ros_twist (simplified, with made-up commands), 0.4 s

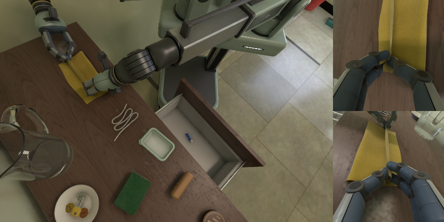R 358 -618 251, 76 47 -46, 64 -65 40, 0, tips 0 -4 146, 12 5 148, -12 5 148. L 479 -498 255, -3 -68 -74, -60 60 -53, 0, tips 0 6 146, 12 -6 148, -12 -4 148. Camera 726 -295 759, -37 10 -92, -7 99 14

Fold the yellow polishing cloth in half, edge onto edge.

right_twist: {linear: {x: 0.000, y: 0.000, z: 0.000}, angular: {x: 0.00, y: 0.00, z: 0.00}}
right_gripper: {position: 0.025}
right_thumb: {thumb_x: 0.000, thumb_y: -0.056, thumb_z: 0.003}
right_index: {index_x: 0.000, index_y: 0.049, index_z: 0.002}
right_middle: {middle_x: 0.000, middle_y: 0.052, middle_z: 0.001}
left_twist: {linear: {x: 0.000, y: 0.000, z: 0.000}, angular: {x: 0.00, y: 0.00, z: 0.00}}
left_gripper: {position: 0.027}
left_thumb: {thumb_x: 0.000, thumb_y: 0.054, thumb_z: 0.003}
left_index: {index_x: 0.000, index_y: -0.049, index_z: 0.003}
left_middle: {middle_x: 0.000, middle_y: -0.052, middle_z: 0.003}
